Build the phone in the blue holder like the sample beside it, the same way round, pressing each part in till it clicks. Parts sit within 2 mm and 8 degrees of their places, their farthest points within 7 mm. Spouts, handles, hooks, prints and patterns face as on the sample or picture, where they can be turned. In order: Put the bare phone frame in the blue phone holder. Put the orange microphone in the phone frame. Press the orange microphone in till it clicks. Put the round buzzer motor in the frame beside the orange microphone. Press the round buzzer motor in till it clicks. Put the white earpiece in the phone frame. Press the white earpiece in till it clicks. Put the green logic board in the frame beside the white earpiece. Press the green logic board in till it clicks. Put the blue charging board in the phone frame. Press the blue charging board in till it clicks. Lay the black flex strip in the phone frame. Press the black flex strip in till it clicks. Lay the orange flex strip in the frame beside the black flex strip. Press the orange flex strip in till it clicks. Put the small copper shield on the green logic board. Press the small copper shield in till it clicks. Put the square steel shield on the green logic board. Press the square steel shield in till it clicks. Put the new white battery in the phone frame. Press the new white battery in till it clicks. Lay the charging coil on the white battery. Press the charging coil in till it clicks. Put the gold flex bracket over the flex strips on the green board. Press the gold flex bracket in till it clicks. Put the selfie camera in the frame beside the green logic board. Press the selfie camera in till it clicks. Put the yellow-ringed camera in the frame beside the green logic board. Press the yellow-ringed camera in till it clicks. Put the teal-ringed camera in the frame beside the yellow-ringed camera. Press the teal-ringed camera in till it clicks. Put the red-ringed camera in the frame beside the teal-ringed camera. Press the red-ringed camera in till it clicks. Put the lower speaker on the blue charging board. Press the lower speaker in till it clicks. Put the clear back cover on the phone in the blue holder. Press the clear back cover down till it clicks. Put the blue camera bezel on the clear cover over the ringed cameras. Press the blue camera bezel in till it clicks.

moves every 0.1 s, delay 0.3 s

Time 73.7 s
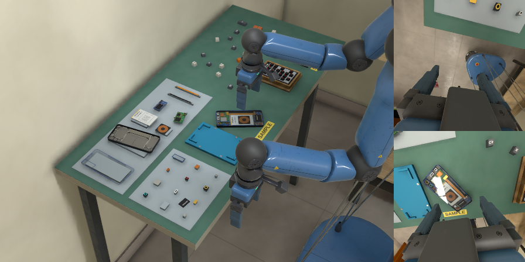C546 R541794570500600500553500585094e620746564 L530794455500600500553500585094e605759468

hold
B502501499
B507504497
B514507495
B520510492
B526513490
B530515488
B533516487
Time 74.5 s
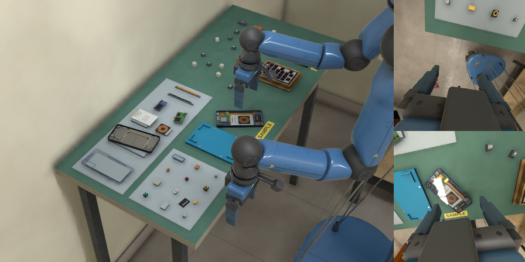C546 R538793571499600500554501584094e618746565 L525793457499600500554500584094e601759469

B533516486
B532515487
B530514488
B526513489
B522511491
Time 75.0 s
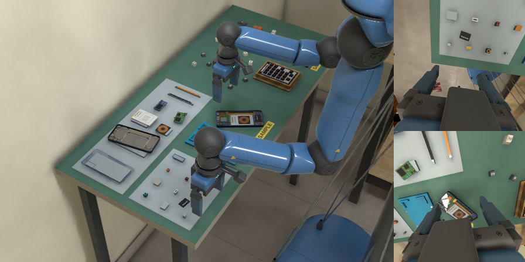C546 R521794579500600500558500582094e602746568 L503794466500600500558500582094e581759473

B516508493
B510505496
hold
hold
hold
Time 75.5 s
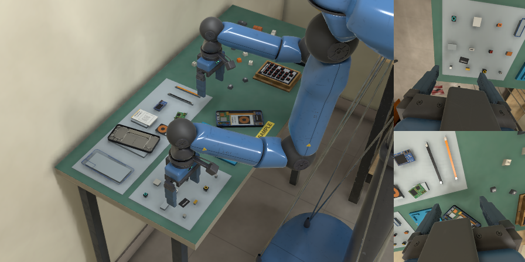C546 R510794586500600500561500579094e589746572 L487794473500600500561500579094e565759478

hold
hold
hold
hold
R500504500e500504500 L500504500e500504500
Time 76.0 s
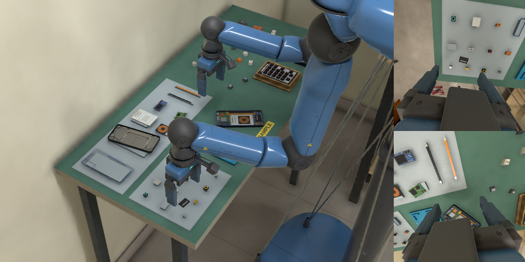C546 R511794586500600500561500579094e589746573 L488794473500600500561500579094e564759478

R501509500e500509500 L501509500e500510500
R502509500e500511500 L502509500e500511500
R501504500 L501504500
hold
hold
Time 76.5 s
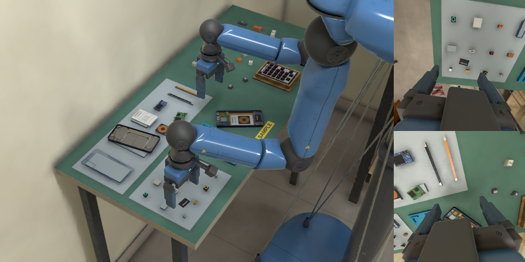C546 R510797586500600500561500579094e588749573 L488797473500600500561500579094e564763478

hold
hold
R501500505500501500500 L497501505
R502500513500503500500 L493501511500499500500
R504500524500506500500 L487501520500498500500
R507500534500508500500 L481503530500497500500
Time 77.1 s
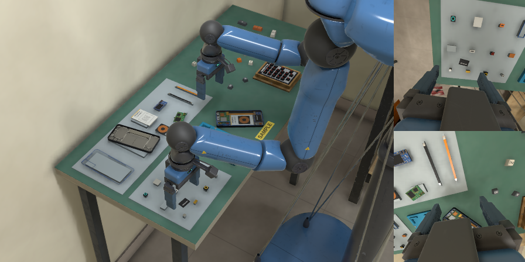C546 R510797586500600500561500579094e589749573 L488797473500600500561500579094e564763478

R510500542500509500500 L477504537500496500500
R513500547500511500500 L474504542500495500500
R516500549500512500500 L473504544500495500500
R518500548500511500500 L473503543501496501500
R520500546500511500500 L473503543501496501500
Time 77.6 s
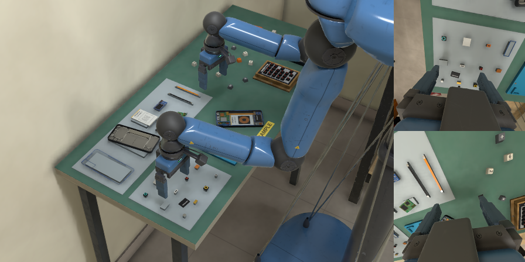C546 R515797603500600499571501570094e591749580 L478799489500600500556500583094e553761481

R522500545501512500500 L473504543501495500500
R525500545501512500500 L473504543500495500500
R526500543500511499500 L473504543500495501500
R524500536500509499500 L473503543501496501500
R520499528501508500500 L473501542501496500500
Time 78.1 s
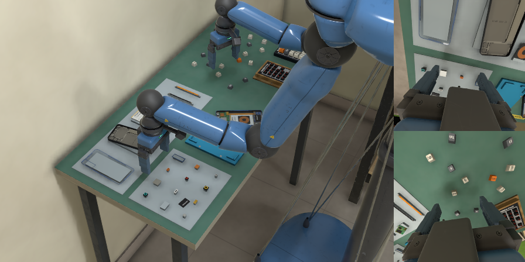C546 R526798629499600499585501552094e595749590 L464802514501600500548500588094e537756491

R513499518501505500500 L477501536500496500500
R507500510500503500500 L481502529500497501500
R503500504 L488503519501498501500
R501499500 L493502510
L497501504
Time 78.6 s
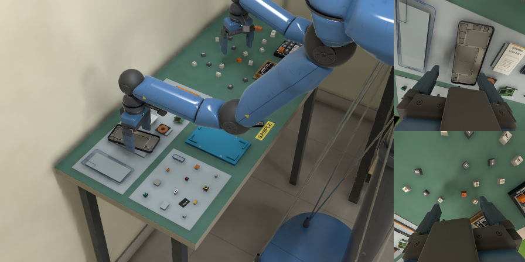C546 R537798645500600500592500539094e599749595 L451803535501600499542500591094e523747501

hold
hold
hold
hold
L500503499500499500494
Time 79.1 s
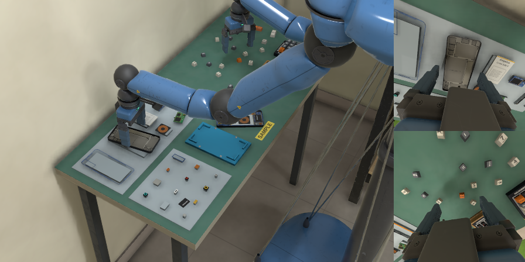C546 R538797646500600499592500538094e599749595 L448804541500600500540500592094e519743505

L500507498
L500509498
L500508499
L500505500
L500503501
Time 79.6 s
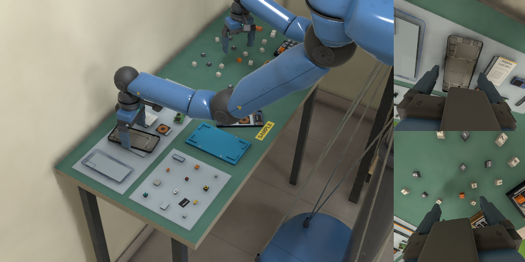C546 R538798646500600499592500538094e599749595 L448807540500600500539500592094e519743505

hold
L500500500
L500500499500500500478
hold
L500499500
hold
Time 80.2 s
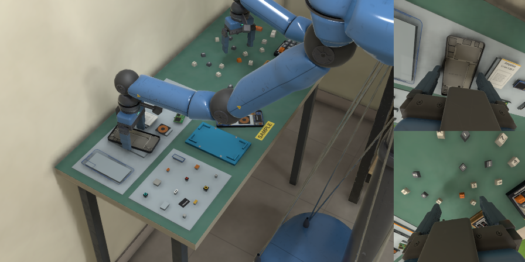C546 R538798646500600499592500538094e599749595 L448809540500600500539500592088e519742505

hold
hold
hold
hold
hold
hold
